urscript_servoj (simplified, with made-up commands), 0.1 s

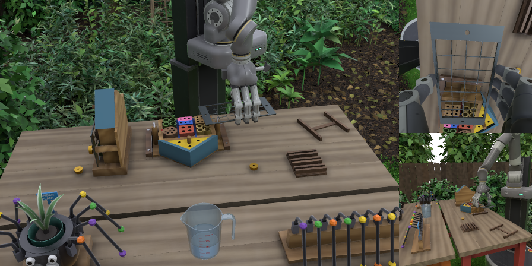R joints -17 17 -54 140 18 37 -40, 345 -185 123, 2 0 -100, 88 -48 1, 118, tips 0 -73 176, 30 68 178, 0 68 178, -30 69 178. Torso joints 764. Base. Camera 1219 -1091 863, -64 53 -56, 65 76 -4
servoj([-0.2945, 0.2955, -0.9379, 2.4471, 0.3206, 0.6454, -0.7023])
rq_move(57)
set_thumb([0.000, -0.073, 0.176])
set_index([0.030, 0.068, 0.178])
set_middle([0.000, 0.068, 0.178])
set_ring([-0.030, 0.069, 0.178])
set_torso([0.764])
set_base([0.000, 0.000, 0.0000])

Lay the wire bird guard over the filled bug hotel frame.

servoj([-0.1501, 0.3077, -0.9420, 2.4331, 0.3156, 0.6507, -0.8146])
rq_move(81)
set_thumb([0.000, -0.051, 0.178])
set_index([0.030, 0.056, 0.179])
set_middle([0.000, 0.054, 0.179])
set_ring([-0.030, 0.057, 0.179])
set_base([0.000, 0.000, -0.0004])
